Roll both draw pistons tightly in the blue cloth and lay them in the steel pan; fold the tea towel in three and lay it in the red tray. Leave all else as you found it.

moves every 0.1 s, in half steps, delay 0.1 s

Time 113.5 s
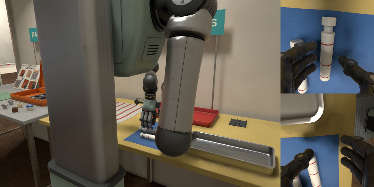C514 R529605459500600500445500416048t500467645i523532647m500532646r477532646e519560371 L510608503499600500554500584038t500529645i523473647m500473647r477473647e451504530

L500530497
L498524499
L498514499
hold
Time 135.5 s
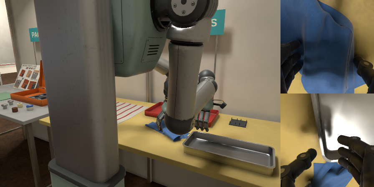C514 R574598478500600499444499417037t500472645i523527646m500527647r477527646e529561404 L537614514498600500599502511095t500557645i523444647m500444647r477444647e478501520

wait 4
L497496500
hold
hold
hold
R498498499 L497500497t500495500i500502500m500503500r500503500
Lt500494500i500503500m500504500r500504500
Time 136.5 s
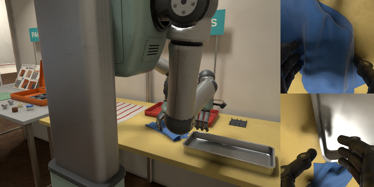C514 R574598478500600499444499417037t500472645i523527646m500527647r477527646e529561404 L537614515498600500599502511095t500557645i523444647m500444647r477445647e477501520

L498500499m500504500r500504500
Li500504500m500504500r500504500
Lm500505500r500504500
Li500504500r500504500
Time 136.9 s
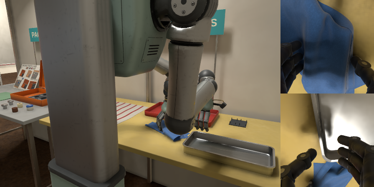C514 R574598478500600499444499417037t500472645i523527646m500527647r477527646e529561404 L537614515498600500599502511084t500552645i523449647m500450647r477450647e477501520

Lt500498500i500504500m500505500r500504500
Lt500497500i500504500m500505500r500505500
Lt500496500i500504500m500505500
Li500504500m500505500r500505500
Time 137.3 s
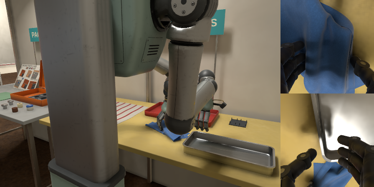C514 R574598478500600499444499417037t500472645i523527646m500527647r477527646e529561404 L537614515498600500599502511077t500550645i523453647m500456647r477455647e477501520

Lt500496500i500504500m500505500r500505500
Li500504500m500505500r500505500
Lt500496500i500504500m500505500r500505500
Lt500496500i500504500m500505500r500505500
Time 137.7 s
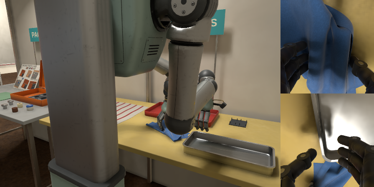C514 R574598478500600499444499417037t500472645i523527646m500527647r477527646e529561404 L537614515498600500599502511069t500547645i523457647m500460647r477459647e477501520

Lt500496500i500505500m500505500r500505500
Lt500495500i500505500m500505500r500505500
Lt500495500i500505500m500505500r500505500
Lt500495500i500505500m500505500r500505500
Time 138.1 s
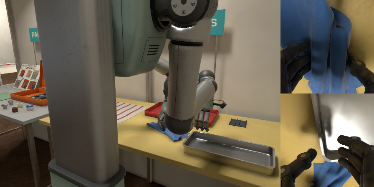C514 R574598478500600499444499417037t500472645i523527646m500527647r477527646e529561404 L537614515498600500599502511060t500543645i523462647m500465647r477465647e477501520

Lt500495500i500505500m500505500r500505500
Lt500495500i500506500m500505500r500505500
Lt500495500i500506500m500506500r500506500
L498494499i500506500r500506500
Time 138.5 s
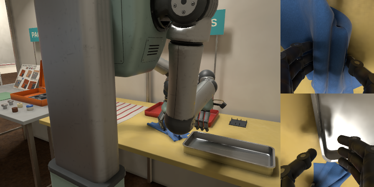C514 R574598478500600499444499417037t500472645i523527646m500527647r477527646e529561404 L537614514498600500599502511054t500540645i523468647m500468647r477469647e477501520

L498490499t500500499i500506499m500506499r500506499
L498486499i500507499m500507499r500507499
L497484497500498500500r500507499
L497482497500496497500t500499500i500506500m500506500
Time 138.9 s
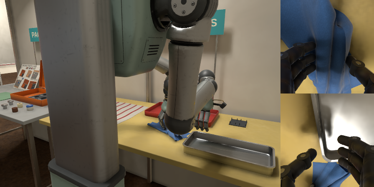C514 R574598478500600499444499417037t500472645i523527646m500527647r477527646e529561404 L537612514498600500599502511051t500542645i523473647m500474647r477474647e477500521

L495480496500494497500i500505500m500505500r500506500
L494480498500494497500i500505500m500505500r500505500
L496484499501494498500i500506500m500506500r500505500
L497486497i500505500m500505500r500505500
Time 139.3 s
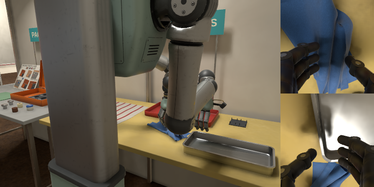C514 R574598478500600499444499417037t500472645i523527646m500527647r477527646e529561404 L536608514500600500599500516044t500541645i523479647m500480647r477480647e474498523

L497492497500498500500i500505500m500505500r500505500
L498496499i500506500m500506500r500505500
Li500506500m500506500r500505500
Li500506500m500506500r500505500
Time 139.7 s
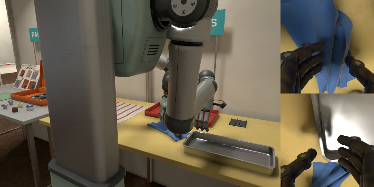C514 R574598478500600499444499417037t500472645i523527646m500527647r477527646e529561404 L536607514500600500599500517037t500541645i523486647m500486647r477486647e474498524

Li500506500m500506500r500505500
Li500506500m500506500r500505500
Li500506500m500506500r500505500
Li500505500r500506500
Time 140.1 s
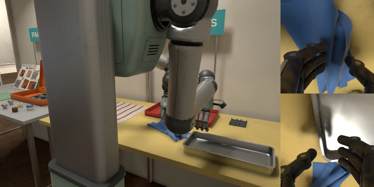C514 R574598478500600499444499417037t500472645i523527646m500527647r477527646e529561404 L536607514500600500599500517031t500541645i523492647m500492647r477491647e474498524

Lt500494500i500502499m500502499r500502499
Lt500499500i500502499m500501499r500502499
Lt500496500i500501500m500501500r500501500
Lt500495500
hold
Lt500495500r500501500
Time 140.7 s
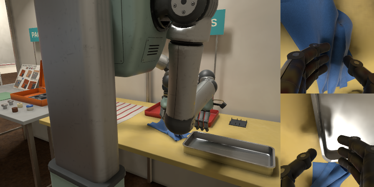C514 R574598478500600499444499417037t500472645i523527646m500527647r477527646e529561404 L536607514500600500599500516023t500537645i523496647m500496647r477495647e474498524

Lt500495500
Lt500495500
Lt500495500
Lt500495500
Lt500495500
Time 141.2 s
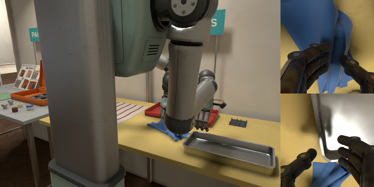C514 R574598478500600499444499417037t500472645i523527646m500527647r477527646e529561404 L536607514500600500599500516016t500530645i523496647m500496647r477496647e474498524

Lt500495500
Lt500495500
Lt500495500
Lt500495500
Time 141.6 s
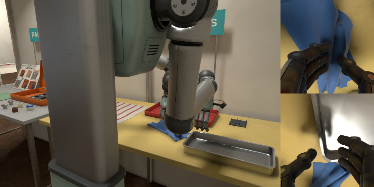C514 R574598478500600499444499417037t500472645i523527646m500527647r477527646e529561404 L536607514500600500599500516010t500524645i523496647m500496647r477496647e474498524

Lt500495500
Lt500495500
Lt500495500
Lt500495500
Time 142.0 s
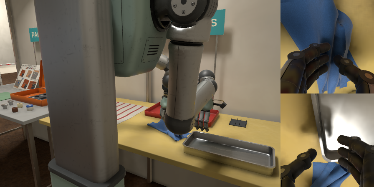C514 R574598478500600499444499417037t500472645i523527646m500527647r477527646e529561404 L536607514500600500599500516005t500518645i523496647m500496647r477496647e474498524

Lt500496500i500491500m500491500r500491500
L498496499t500501500i500488500m500488500r500488500
Lt500505500i500486500m500486500r500486500
L498492499t500509500i500487500m500487500r500487500
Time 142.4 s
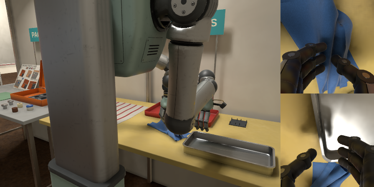C514 R574598478500600499444499417037t500472645i523527646m500527647r477527646e529561404 L536607514500600500599500516011t500516645i523488647m500488647r477488646e474497524

L498490499t500511500i500488500m500488500r500488500
L498490499t500512500i500488500m500488500r500488500
L498492499t500510500i500491500m500491500r500491500
L498490499i500494500m500494500r500494500
